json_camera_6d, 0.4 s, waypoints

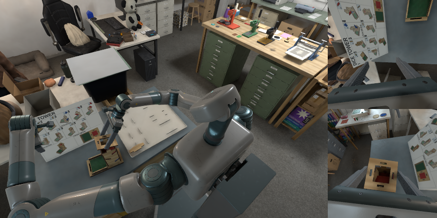R -340 179 977, -48 84 25, -47 -48 74, 111. L -658 169 890, -37 42 83, 50 84 -20, 102. Base. Camera 1087, 2 -66 -75
{"right": {"position": [-0.340, 0.179, 0.977], "rotation": [-0.741, -0.240, -0.628, -0.469, -0.485, 0.738], "gripper": 0.111}, "left": {"position": [-0.658, 0.169, 0.890], "rotation": [0.779, -0.343, 0.526, 0.504, 0.840, -0.199], "gripper": 0.102}, "base": [0.000, 0.000, 0.000]}

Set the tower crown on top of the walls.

{"right": {"position": [-0.339, 0.182, 0.982], "rotation": [-0.746, -0.236, -0.623, -0.468, -0.480, 0.742], "gripper": 0.101}, "left": {"position": [-0.658, 0.169, 0.890], "rotation": [0.779, -0.343, 0.526, 0.505, 0.840, -0.199], "gripper": 0.102}, "base": [0.000, 0.000, 0.000]}
